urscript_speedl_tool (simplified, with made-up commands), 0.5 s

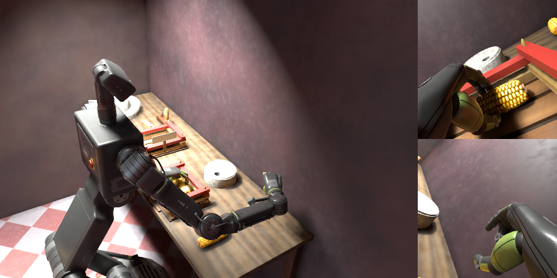R 299 995 1216, 6 73 68, -7 -68 73, 30, tips 15 16 124, 15 78 126, 6 43 74, -10 41 66, -22 39 60. L -81 1124 1337, 47 88 7, -75 44 -49, 38, tips 15 -19 124, 23 -72 125, 7 -73 125, -10 -42 56, -22 -41 52. Base. Camera 1175, 3 53 84, 100 -5 0

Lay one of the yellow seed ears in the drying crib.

right: speedl(in_tool([0.000, 0.000, 0.000, 0.00, 0.00, 0.00]), a=5)
right: rq_move(157)
right: set_thumb([0.000, -0.014, 0.002])
right: set_index([0.002, 0.015, 0.002])
right: set_middle([0.000, 0.002, 0.024])
right: set_ring([0.000, 0.000, 0.000])
right: set_little([0.000, 0.000, 0.000])
left: speedl(in_tool([0.000, 0.003, 0.006, -0.01, 0.00, 0.00]), a=5)
left: rq_move(192)
left: set_thumb([0.000, 0.000, 0.000])
left: set_index([0.000, 0.000, 0.000])
left: set_middle([0.000, 0.000, 0.000])
left: set_ring([0.000, 0.000, 0.000])
left: set_little([0.000, 0.000, 0.000])
set_base([0.000, 0.000, 0.000])
